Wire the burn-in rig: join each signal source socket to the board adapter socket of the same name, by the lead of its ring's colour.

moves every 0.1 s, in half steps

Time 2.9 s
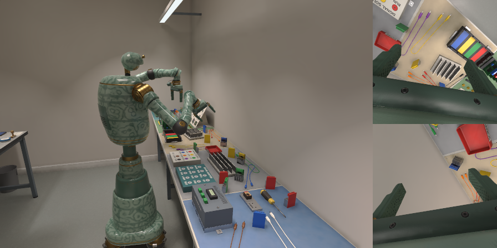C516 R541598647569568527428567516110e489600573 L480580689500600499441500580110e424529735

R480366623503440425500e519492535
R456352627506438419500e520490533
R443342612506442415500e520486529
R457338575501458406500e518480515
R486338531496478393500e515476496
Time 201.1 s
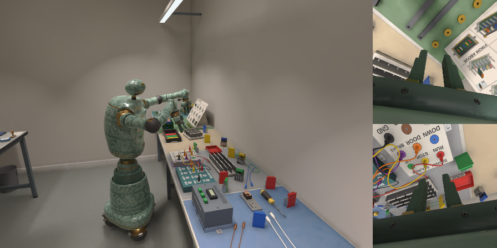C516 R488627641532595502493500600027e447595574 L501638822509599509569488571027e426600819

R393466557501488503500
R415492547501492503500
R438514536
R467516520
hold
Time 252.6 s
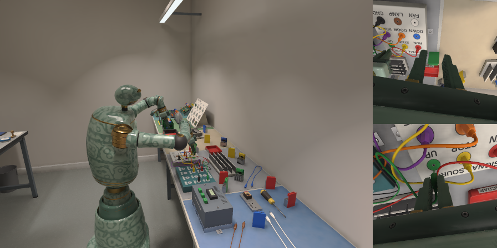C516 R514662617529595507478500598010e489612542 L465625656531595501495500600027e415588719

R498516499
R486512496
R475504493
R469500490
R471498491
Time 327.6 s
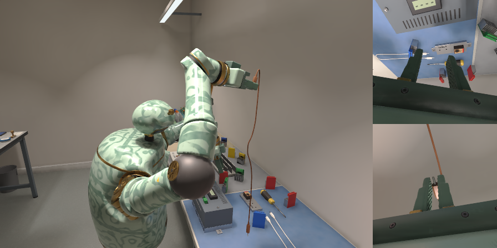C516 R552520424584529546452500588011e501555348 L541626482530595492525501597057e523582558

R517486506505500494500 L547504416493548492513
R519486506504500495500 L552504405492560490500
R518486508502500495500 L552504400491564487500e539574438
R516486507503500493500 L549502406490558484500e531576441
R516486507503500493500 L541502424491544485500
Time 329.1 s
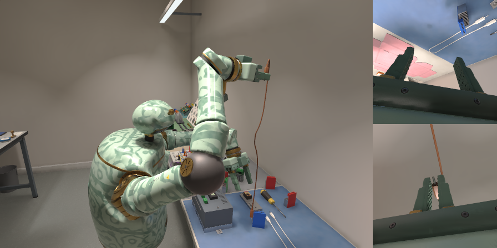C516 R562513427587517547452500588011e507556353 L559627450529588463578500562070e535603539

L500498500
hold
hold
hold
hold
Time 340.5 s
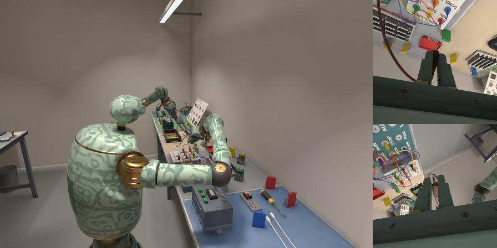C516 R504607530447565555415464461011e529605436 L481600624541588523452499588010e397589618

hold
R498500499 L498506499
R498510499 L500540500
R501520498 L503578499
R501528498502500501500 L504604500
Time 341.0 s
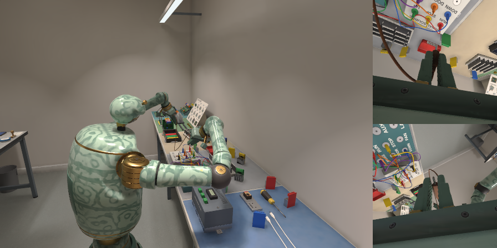C516 R504610530447564555415464461011e529607435 L481612624541588523452499588010e394593619

R501532498 L504618500
R501530498 L503620499
R499528497 L501620498
R498522499 L501620498
R500516500502502501500 L501616498
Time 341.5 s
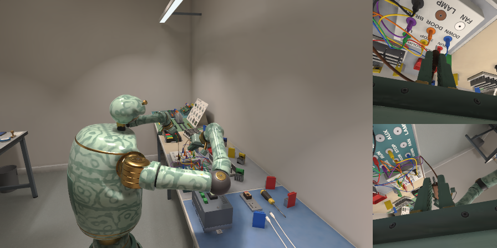C516 R504618530447564556415464461011e528612434 L482645624541588523452499588010e389606619

R500508500 L498600499
R499502497500500500500 L498582499
L498556499
L498536499
L498516499
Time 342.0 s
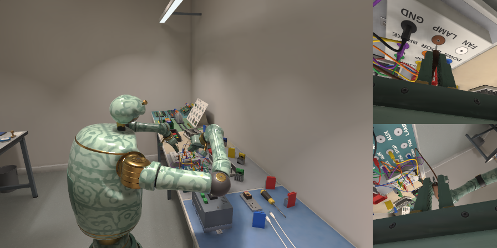C516 R504619530447564556415464461011e528613433 L482663624541588523452499588010e387612618

hold
hold
hold
hold
hold
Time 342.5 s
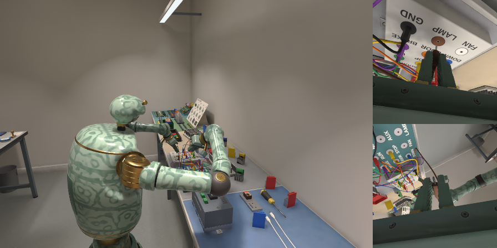C516 R504619530447564556415464461011e528613433 L482663624541588523452499588010e387612618

hold
L501504503
L502510505
L503510503
L501510503
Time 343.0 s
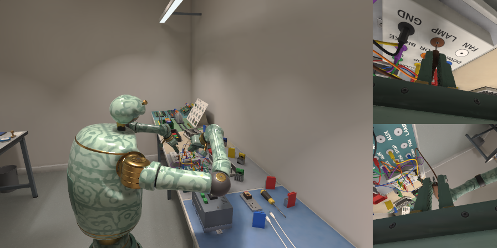C516 R504619530447564556415464461011e528613433 L483665625541588523452500588010e388613618

L498512499
L498516499
hold
hold
R500500500
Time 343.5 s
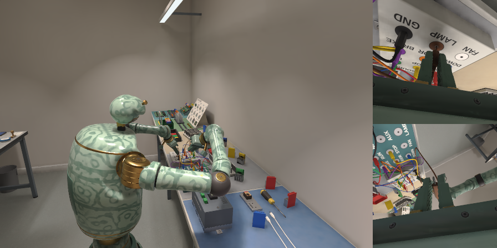C516 R504619530447564556415464461011e528613433 L483667625541588524452499587010e388614618

hold
L497502497
L499506497
L499510497
L500522500497500503500
L500534500
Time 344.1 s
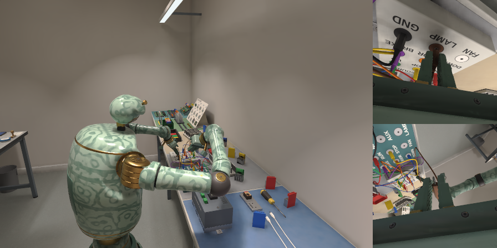C516 R504619530447564556415464461011e528613433 L483669625541588523452499587010e388615618

L501528498498502504500
L501522498
hold
hold
L498508499499500502500
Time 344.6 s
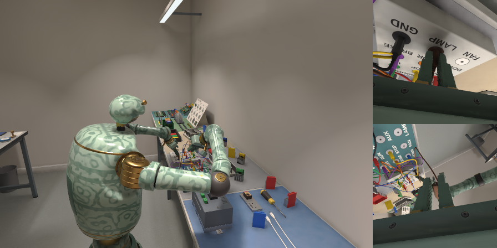C516 R504619530447564556415464461011e528613433 L483670625541588523452499588010e389615618

L497500497500500500517
L497496497
hold
hold
L500492500500500500513
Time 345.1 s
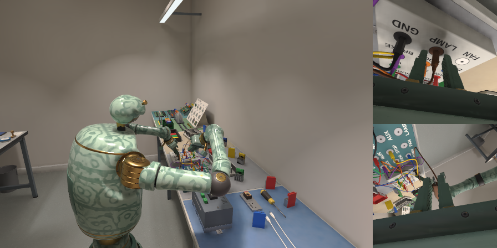C516 R504619530447564556415464461011e528613433 L483669625541588523452499588039e388615618

L500456500
L498414499
L498388499e502458505
L500380496498500499500
L501380478487500499500
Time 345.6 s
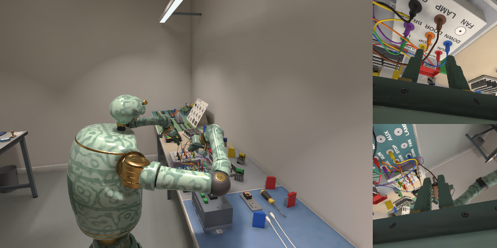C516 R504619530447564556415464461011e528613433 L483644624542588522452501588040e388607619

L498388455476500500500
L495410423467500500500
L495436395462500501500
L495458375457500503500
L494472368456500504500
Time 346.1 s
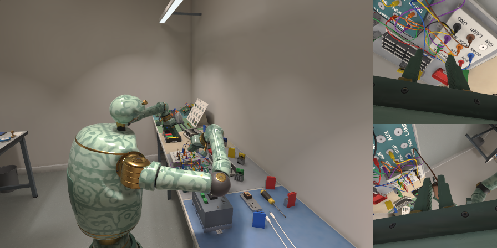C516 R504619530447564556415464461011e528613433 L482625599541591492452529583040e392600619

L494476363454500505500
L492478362453500507500
L492478362453502507500
R497502503 L491476364456502509500
R480520520 L491476364461502509500
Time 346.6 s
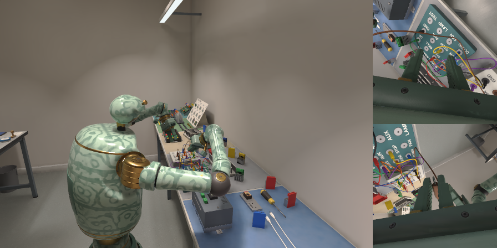C516 R504620531447564556415464461011e528613433 L480619563535583457449556566040e400599619

R464540536 L496480369464502508500
R460544541 L512492380473502507500
R465538533 L531504398482502505500
R482522516 L541518437490500502500
R494506504 L542524480
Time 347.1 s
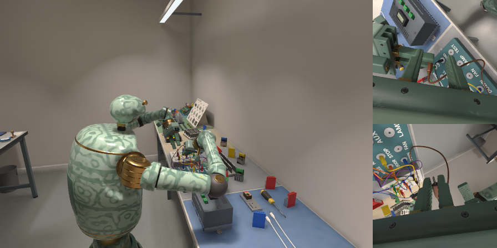C516 R496629539447564556415464461011e527619440 L486620538531576443447564556040e416600616

L527518499
hold
hold
hold
L516512503500502500487
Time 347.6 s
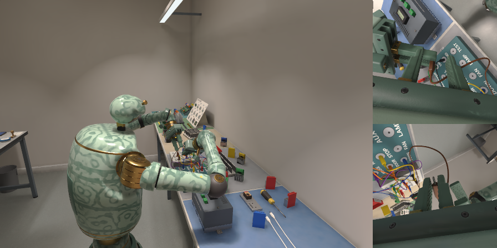C516 R496629539447564556415464461011e527619440 L489621539531575442447564556035e419602615

L532524506
L536524508
L528516506502500501500
L514506504
L504502502500500500473
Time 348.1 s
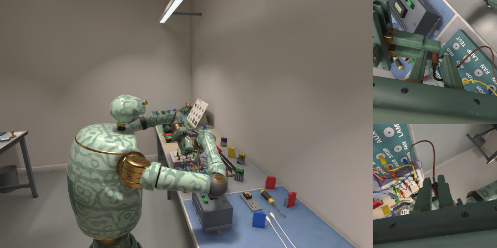C516 R496629539447564556415464461011e527619440 L496626540530576442447563557013e423605613

hold
hold
L498498499
R498498499502500501516
hold
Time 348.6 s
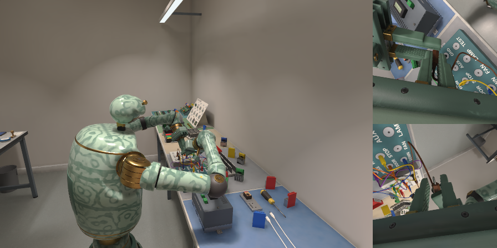C516 R496629539447563556415464461027e527619440 L496626540530576442447564556010e423605613

R500500500500500500500
hold
R502496496
R515478481
R534458465 L502506501504500500500
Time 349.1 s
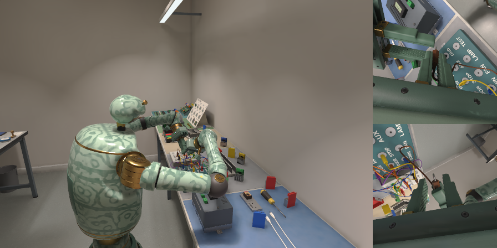C516 R499626536447563556415464461027e527618439 L496626541530576442447564556010e423605613

R547446455495508502500 L514540508532502497500
R552442453488518503500 L525578518562504495500
R563434454474538504500 L524598524584504498500
R573426456463558505500 L514602526592506500500
R576424458461572509500 L505594522579506500500
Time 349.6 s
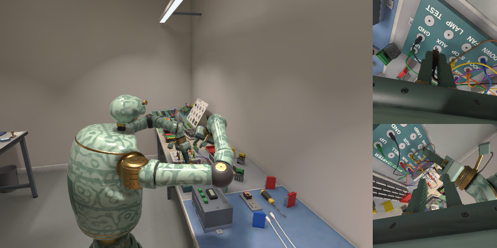C516 R516608524464574557410456500027e529600428 L501649546529596497451517586010e438599605

R575426459464580508500 L500586515554504502500
R575424461470580508500 L499566508530502502500
R572424462477576507500 L498542504
R559436467485558504500 L500520500
R541454477491536500500 L498506499
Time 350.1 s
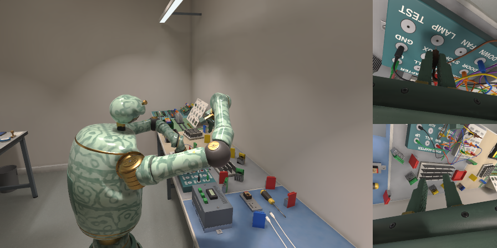C516 R534589514495585553434457562027e525578422 L501662547527595515452500588010e446601599

R523476488496518500500
hold
hold
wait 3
R497498501
hold
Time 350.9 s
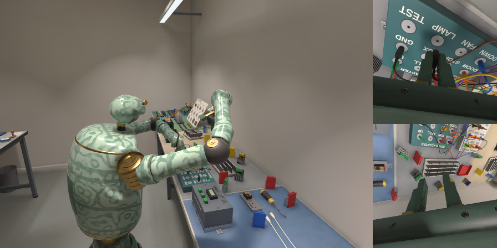C516 R536587513497585552437458565027e524575423 L501662547527595515452500588010e446601599

hold
R498500499
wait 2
L496504500501500498500
L494510499502500496500
L494512499
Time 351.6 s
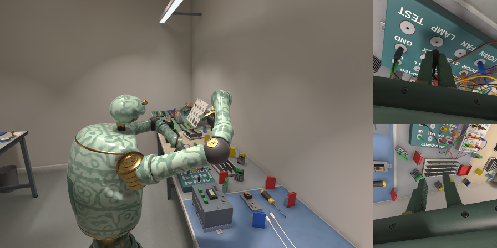C516 R535587513497585552437458565027e524575423 L500663547529595515452500588010e445602599

L496510498
L498512499
L500516500
L500510500
hold
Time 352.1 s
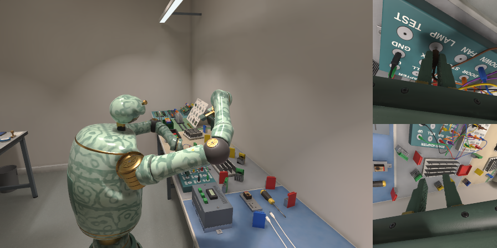C516 R535587513497585552437458565027e524575423 L500667547529595515452500588010e445604599

hold
L500506500
L500512500
L500526500499500502500
L502536501
L502532501
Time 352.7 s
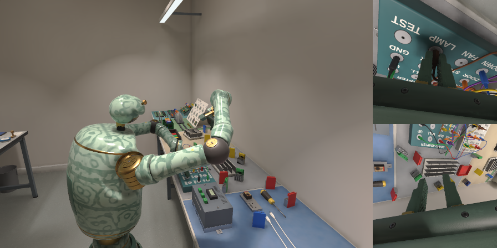C516 R535587513497585552437458565027e524575423 L500669547529594516452500588010e445606599

hold
hold
L500510500
L498500499500500500517
L498498499
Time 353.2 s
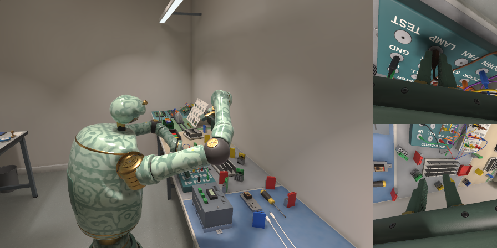C516 R536588513497585552437458566027e524575423 L500669547529594516452500588026e445606599

hold
L498496499
R496498505 L500490500
R483500528 L498460499
R471500550 L496424498500502500500
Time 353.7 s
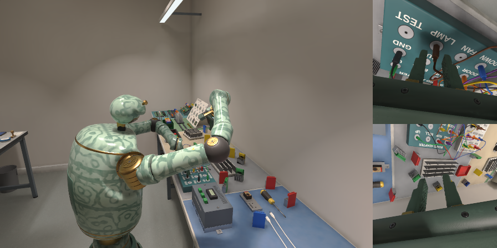C516 R533587517497585552437458565027e524574425 L500663547529594516452500588027e445603599

R469500554 L494398499500512504500
R473498545501500498500 L496390500504524511500
R484500526 L508402517507548519500
L521422536511570525500e491484505
L533446554510582526500
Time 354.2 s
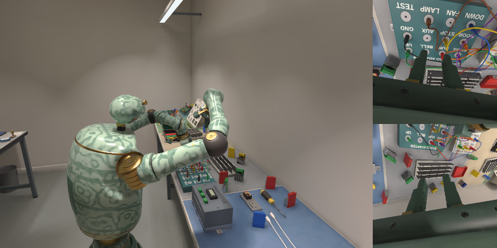C516 R529588525498585552437458565027e524572432 L502638552521597510494491599027e443589600

L539468564507586527500
L543482570504586526500
L544488573501586522500
L547498576500582520500
L551506578499576517500
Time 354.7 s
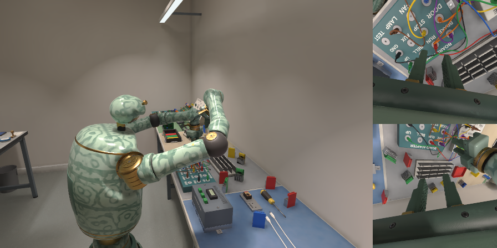C516 R529587525498585552437458565027e524573432 L515635572503600501568497574027e446595598

L540518562498552510500
L527526543500526504500e520532480
L513518524
R498498499
L500500500501500498500
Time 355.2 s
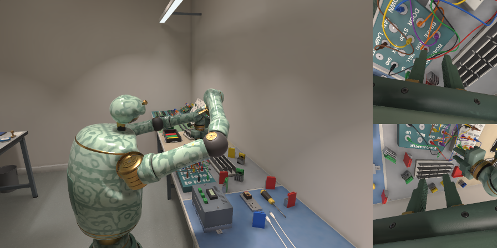C516 R529587525497585552437458565027e524573432 L520639580500600500580500560027e451601594

hold
hold
hold
B502498496
B504493489
B507488480
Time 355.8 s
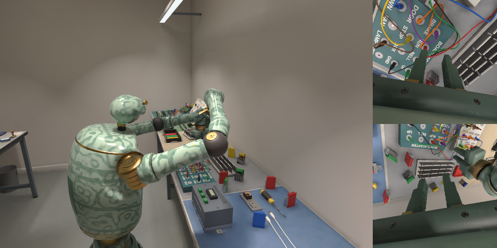C516 R530587523498585552438458566027e525572430 L522639578500600499581500559027e453601593

L502498495 B510483473
B513479466
B514476460
B516472454
B517469450
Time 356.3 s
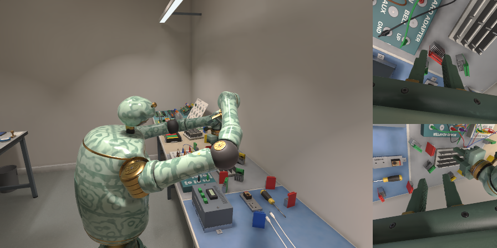C516 R547587498505585552448458574027e529573406 L546639553500600499588500547027e480601577

B518468448
B519467446
B519467446
B519468447
B518469449
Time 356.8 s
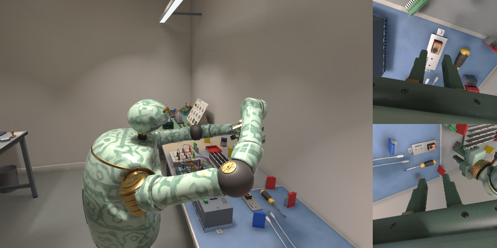C516 R566588456516585550464458583027e529573370 L576639511500600500596500528027e516601547

B516471453
B515474458
B513478463
B511482469
B508486477
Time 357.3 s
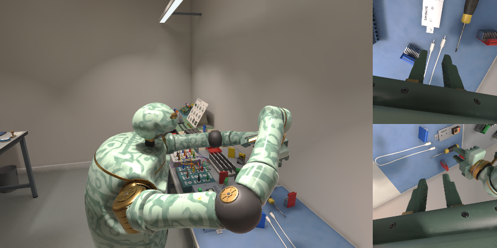C516 R573588423523585547477458588027e524573344 L592639475500600500599500513027e538601521

B506491485
B503496493
hold
hold
hold
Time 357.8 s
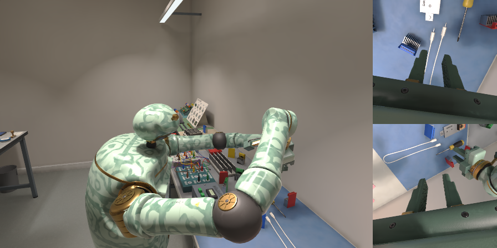C516 R574587417524585546479458588027e523573339 L594639469500600500599500511027e542601516

hold
hold
hold
R497498497 L497538503
R496498494 L496580505
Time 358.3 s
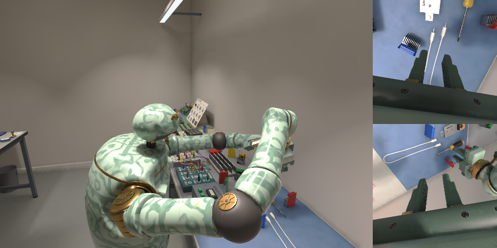C516 R574587417525585546479458588027e522573339 L594642469500600500599500511027e541603516

L494606508500498500500
L494608508
L495592506
L496566505
L497534503
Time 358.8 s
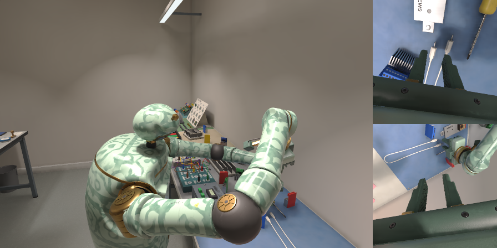C516 R574587416524585546479458588027e522573339 L593667470500600500599500512027e539619518

L497510501
hold
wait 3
R499498497
hold
hold
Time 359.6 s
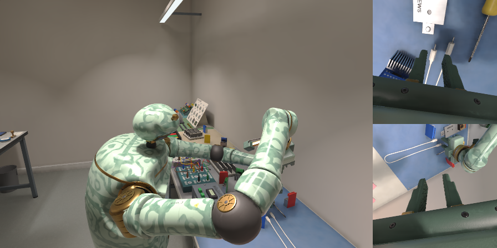C516 R574587416524585546479458588027e522573338 L593669471500600500599500512027e539620519

hold
L501534494
L500566489502500501500
L500566491
L500546496
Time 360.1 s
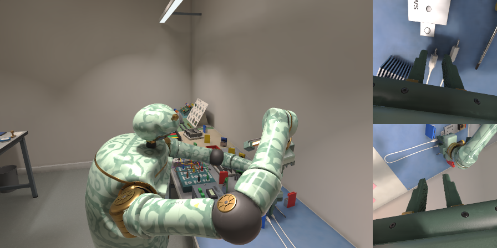C516 R574587416524585546479458588027e522573338 L593679469499600500599501512027e538625515

L498524499
L498508499501502498473
hold
hold
hold
L498492499
